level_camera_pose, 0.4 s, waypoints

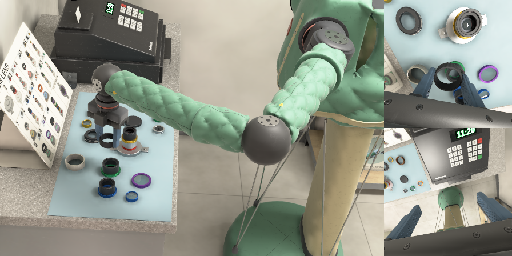R -62 743 1958, 0 100 0, 4 0 100, 110. L -162 1118 1412, -1 100 0, 87 0 -49, 49. Camera 1214, 5 60 80, 100 -8 0
R485686740500600500504500600110 L460780603499600500587500451049

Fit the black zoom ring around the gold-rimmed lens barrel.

R485686739500600500504500600110 L472777620500600500593500464045
